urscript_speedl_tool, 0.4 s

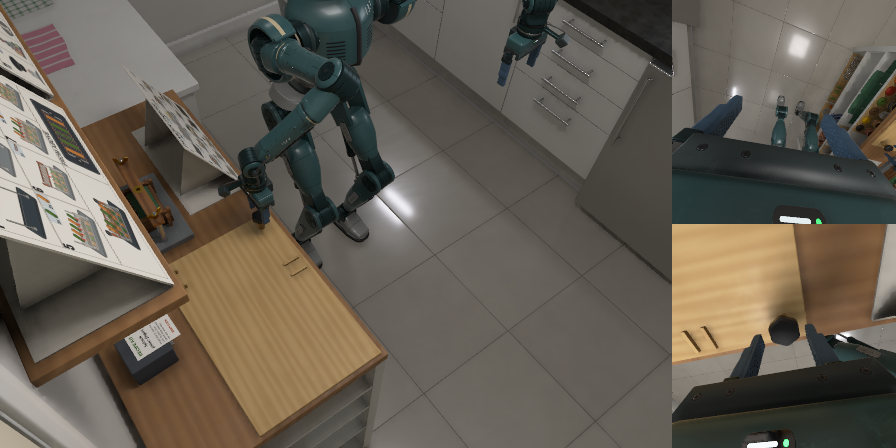R -206 1321 998, 0 100 1, -59 -1 81, 58. L 482 1012 1231, 0 100 0, -76 0 -65, 110. Base. Camera 1403, 1 81 59, 100 -1 0

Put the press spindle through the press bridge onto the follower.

speedl(in_tool([-0.001, 0.001, 0.032, 0.00, 0.00, 0.00]), a=5) # right
rq_move(122) # right
speedl(in_tool([0.000, 0.000, 0.000, 0.00, 0.00, 0.00]), a=5) # left
rq_move(0) # left
set_base([0.000, 0.000, 0.000])
